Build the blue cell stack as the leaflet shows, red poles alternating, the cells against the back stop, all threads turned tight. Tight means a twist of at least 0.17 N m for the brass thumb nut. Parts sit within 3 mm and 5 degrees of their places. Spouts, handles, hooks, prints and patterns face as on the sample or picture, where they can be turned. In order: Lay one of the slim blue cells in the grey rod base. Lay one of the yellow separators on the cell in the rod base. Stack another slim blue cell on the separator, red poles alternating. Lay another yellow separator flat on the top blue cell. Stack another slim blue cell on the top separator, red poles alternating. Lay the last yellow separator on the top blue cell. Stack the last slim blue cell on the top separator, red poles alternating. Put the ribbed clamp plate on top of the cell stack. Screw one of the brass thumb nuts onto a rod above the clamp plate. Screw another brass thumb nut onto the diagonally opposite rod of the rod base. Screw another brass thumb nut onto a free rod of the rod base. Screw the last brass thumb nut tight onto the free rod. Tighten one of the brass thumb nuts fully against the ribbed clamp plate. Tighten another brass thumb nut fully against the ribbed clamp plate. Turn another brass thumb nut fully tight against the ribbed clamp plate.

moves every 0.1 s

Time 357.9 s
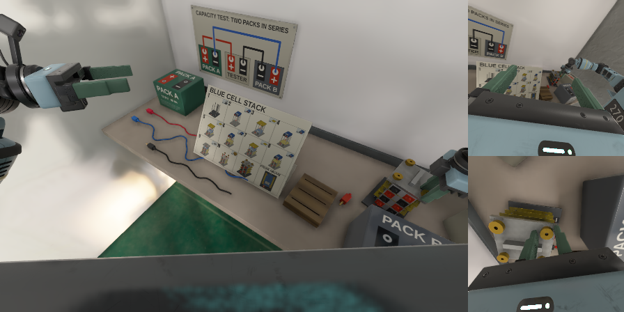C549 R639626323499600500459499409032e647549249 L454547342593507535536477410110e379589265

R500500500500450499500
R500500500500450499500
R500500500500450500500
R500500500500451500500
R500500500500451500500
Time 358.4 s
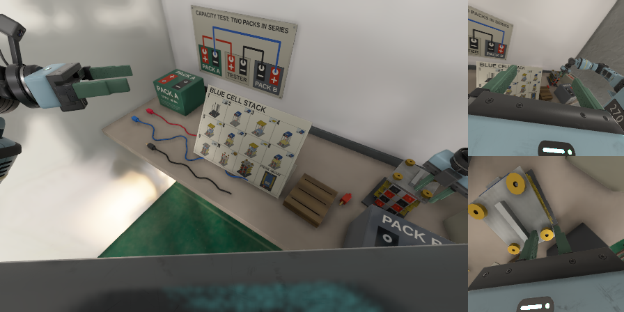C549 R639626323500600499549499413032e647549249 L454547342593507535536477410110e379589265

R500500500501453499500
R500500500501471500500
R500500500500490500500
hold
hold
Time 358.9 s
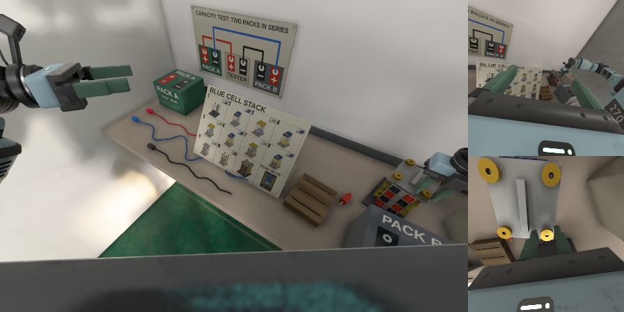C549 R639626323500600500582500443032e647549249 L454547342593507535536477410110e379589265

hold
hold
hold
R501500499
R501500498
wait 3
R500501500500500500489
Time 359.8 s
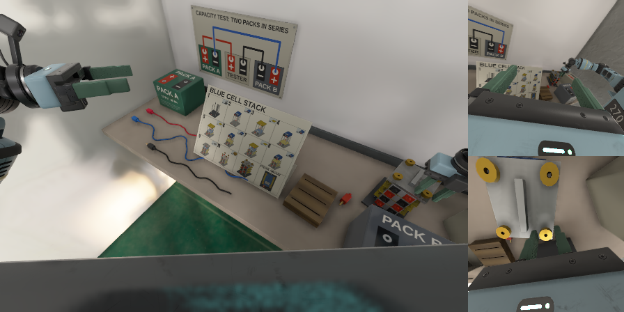C549 R639626323500600500582500443032e647549248 L454547342593507535536477410110e379589265

hold
R500500500
hold
R500500500500512500500
R500500500500534500497
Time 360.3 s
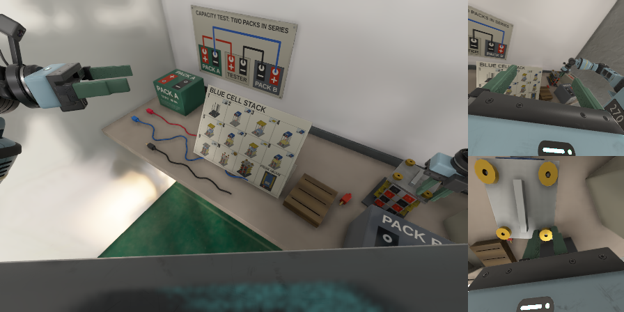C549 R639626323500600500578500437023e647549248 L454547342593507535536477410110e379589265

R500500500500550501500
R500500500500555501500
R500500500500555501500
R500500500500555501500e500497501
R500500500500555501500
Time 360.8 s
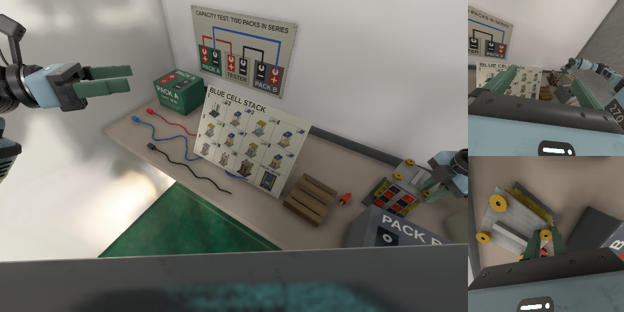C549 R639627323500600500490500401022e647549249 L454547342593507535536477410110e379589266

R500500500500555501500
R500500500500556501500
R500500500500555501500
R500500500500555501500
R500500500499555501500
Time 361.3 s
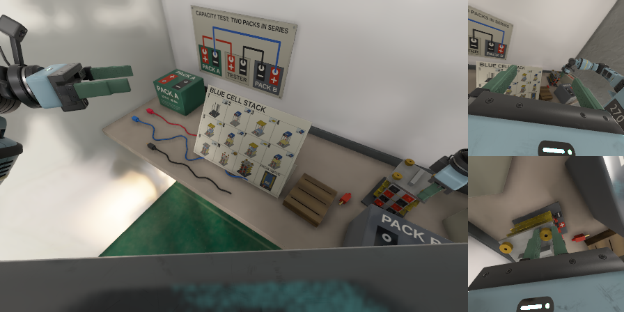C549 R639627323500600500409500459022e647549249 L454547342593507535536477410110e379589266

R500500499499555501500
R500500500500555501500
R500500500500555501500
R500500499500556501500
R500500499500544501500
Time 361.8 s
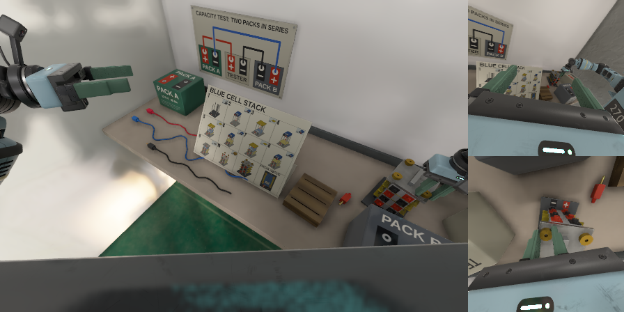C549 R639627323500600500418500558024e647550249 L454547342593507535536477410110e379589266

R501500500500521500500
R501500500500506500500
hold
hold
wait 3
R501500500500500500490
